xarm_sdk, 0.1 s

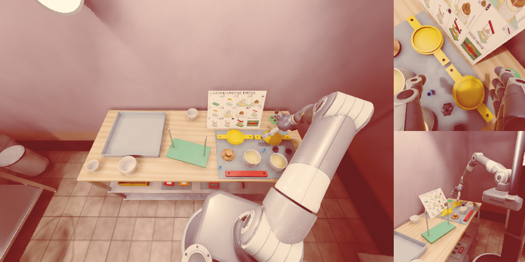R 739 -98 154, 22 38 -90, 92 -38 6, 152, tips 0 -89 176, 30 88 178, 0 88 178, -30 88 178. Base. Head 19 55. Camera 8 180 980, 54 19 -82, 33 -94 0
arm.set_servo_cartesian([739.4, -97.6, 153.6, 175.9, -26.0, 69.2])
arm.set_gripper_position(850)
arm.move_thumb(0.0, -89.3, 176.1)
arm.move_index(30.3, 87.6, 178.4)
arm.move_middle(0.0, 87.6, 178.5)
arm.move_ring(-30.3, 87.5, 178.5)
base.move(0.0, 0.0, 0.0)
head.move(19.4, 55.3)

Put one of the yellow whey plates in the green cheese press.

arm.set_servo_cartesian([752.5, -134.3, 119.5, 175.0, -26.7, 71.1])
arm.move_thumb(0.0, -89.5, 176.1)
arm.move_index(30.3, 87.5, 178.5)
arm.move_middle(0.0, 87.5, 178.5)
